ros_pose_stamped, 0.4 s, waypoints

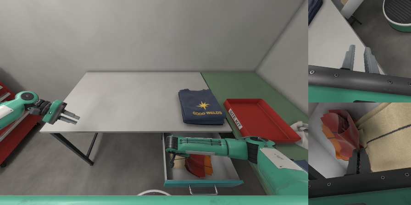R 404 -209 708, 1 -55 -84, 37 78 -51, 3. L 496 422 973, -4 -76 -64, -55 56 -63, 20. Base. Head 0 45. Camera 136 2 1469, 71 0 -71, 0 -100 0
right_pose: {position: {x: 0.4039, y: -0.2090, z: 0.7085}, orientation: {x: 0.182, y: 0.941, z: -0.281, w: 0.057}}
right_gripper: {position: 0.0032}
left_pose: {position: {x: 0.4962, y: 0.4222, z: 0.9730}, orientation: {x: 0.250, y: -0.871, z: 0.399, w: 0.138}}
left_gripper: {position: 0.0199}
base: {forward: 0.0000, left: 0.0000, turn_left: 0.000}
head: {pan: 0.001, tilt: 0.785}

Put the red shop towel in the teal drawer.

right_pose: {position: {x: 0.4018, y: -0.2136, z: 0.7119}, orientation: {x: 0.181, y: 0.941, z: -0.281, w: 0.057}}
right_gripper: {position: 0.0182}
left_pose: {position: {x: 0.4963, y: 0.4222, z: 0.9730}, orientation: {x: 0.243, y: -0.873, z: 0.400, w: 0.136}}
base: {forward: 0.0001, left: 0.0000, turn_left: 0.000}
head: {pan: 0.001, tilt: 0.786}
